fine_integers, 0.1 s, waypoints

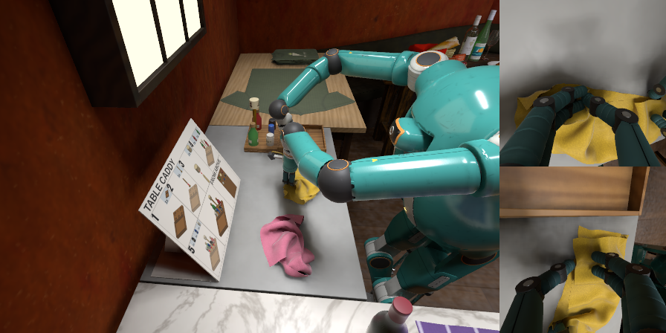R 408 -229 27, -43 0 -90, -90 -1 43, 23, tips 0 -20 146, 12 20 146, -12 20 147. L 454 -103 17, -1 -21 -98, -25 -95 21, 0, tips 0 7 144, 12 -2 146, -12 -3 145. Base. Camera 484 719 711, 11 -78 -61, -99 -11 -4
40800,-22890,2693,19904,-19673,-4455,2316,0,-2014,14560,1151,2029,14637,-1152,1994,14651,45438,-10298,1725,29047,-3651,265,0,0,656,14450,1151,-173,14558,-1151,-295,14545,0,0,0

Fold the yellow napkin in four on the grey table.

40475,-22900,2451,19895,-19675,-4463,1159,0,-1356,14559,1152,1508,14637,-1152,1335,14652,45364,-10246,1225,29084,-3668,268,0,0,-694,13763,1152,689,14065,-1151,733,14078,-21,22,-1
